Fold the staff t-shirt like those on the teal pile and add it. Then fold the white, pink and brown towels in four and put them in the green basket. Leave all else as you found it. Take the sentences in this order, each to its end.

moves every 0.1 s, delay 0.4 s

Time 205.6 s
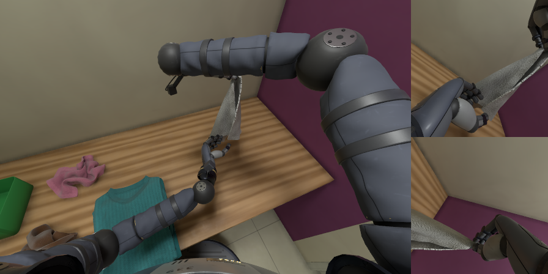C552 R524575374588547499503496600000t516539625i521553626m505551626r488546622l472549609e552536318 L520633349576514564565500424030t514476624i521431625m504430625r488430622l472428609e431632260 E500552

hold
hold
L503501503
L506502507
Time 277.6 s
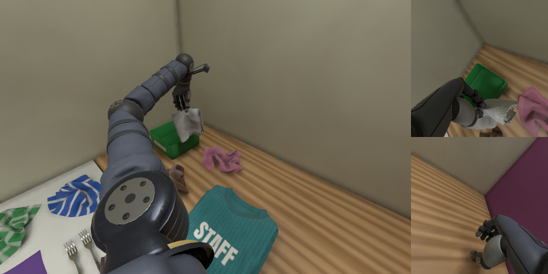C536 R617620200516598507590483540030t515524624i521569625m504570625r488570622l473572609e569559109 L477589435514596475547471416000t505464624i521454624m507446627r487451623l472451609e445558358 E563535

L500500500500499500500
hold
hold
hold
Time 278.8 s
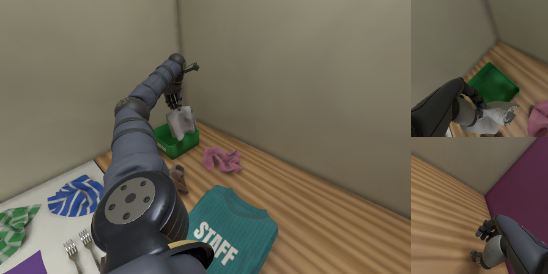C536 R617620200516598507590483540030t515524624i521569625m504570625r488570622l473572609e569559109 L467590441519595477561470427000t505464624i521454624m507446627r487450623l472451609e449556360 E563535

hold
L500500500
hold
hold
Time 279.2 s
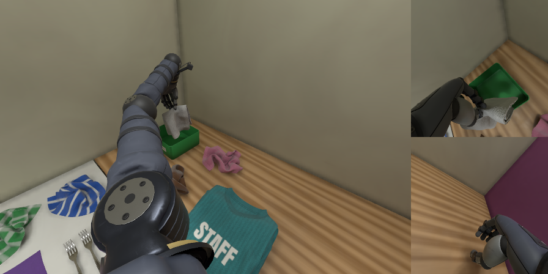C536 R617620200516598507590483540030t515524624i521569625m504570625r488570622l473572609e569559109 L462591445521595478567469433000t505464624i521454624m507446627r487450623l472451609e454555361 E563535

hold
hold
hold
hold
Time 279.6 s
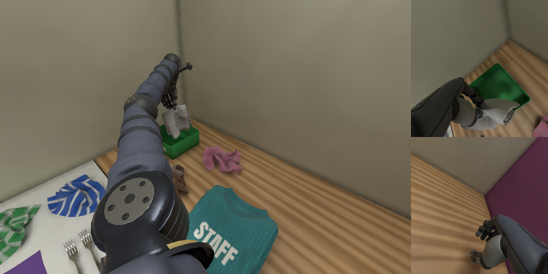C536 R617620200516598506590483540030t515524624i521569625m504570625r488570622l473572609e569559109 L462591445521595478567469433000t505464624i521454624m507446627r487450623l472451609e454555361 E563535

hold
hold
hold
hold
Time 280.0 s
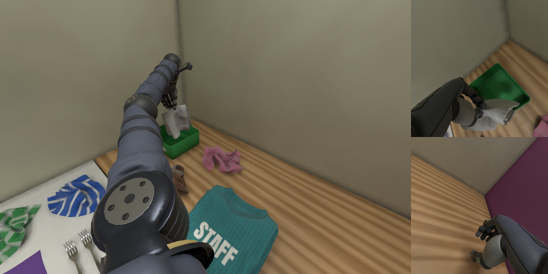C536 R617620200516598506590483540030t515524624i521569625m504570625r488570622l473572609e569559109 L462591445521595478567469433000t505464624i521454624m507446627r487450623l472451609e454555361 E563535

hold
hold
hold
hold
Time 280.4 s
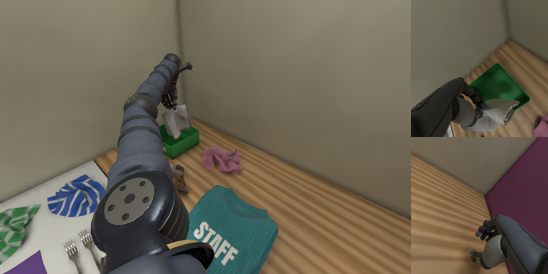C536 R617620200516598507590483540030t515524624i521569625m504570625r488570622l473572609e569559109 L462591445521595478567469433000t505464624i521454624m507446627r487450623l472451609e454555361 E563535

hold
hold
hold
hold
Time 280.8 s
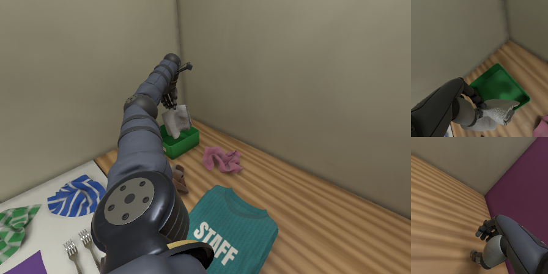C536 R617620200516598507590483540030t515524624i521569625m504570625r488570622l473572609e569559109 L462591445521595478567469433000t505464624i521454624m507446627r487450623l472451609e454555361 E563535

hold
hold
hold
L497505505504495504500
L493509510508491508500
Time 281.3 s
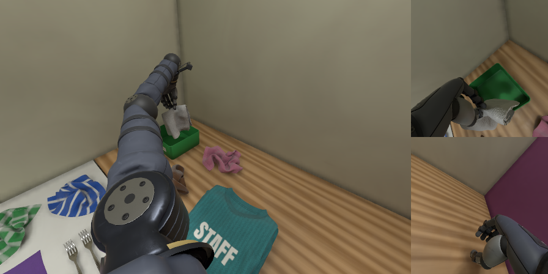C536 R617620200516598507590483540030t515524624i521569625m504570625r488570622l473572609e569559109 L462591445521595478567469433000t505464624i521454624m507446627r487450623l472451609e454555361 E563535

L492511512509489510500
L492511511509490510500
L496507507506494506500
hold
hold
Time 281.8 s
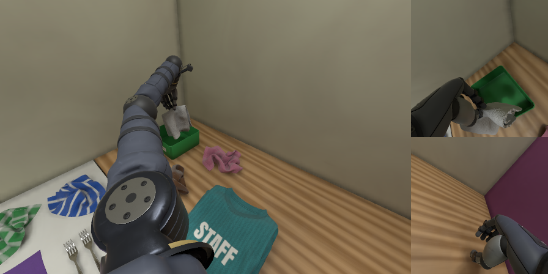C536 R617620200516598507590483540030t515524624i521569625m504570625r488570622l473572609e569559109 L460594448515598486575480437000t505464623i521454624m507446627r487450623l472451609e453556361 E563535

hold
R500502500 L500501500
R500507500e500506500 L500506500e500505500
R500514500e500514500 L500514500e500514500
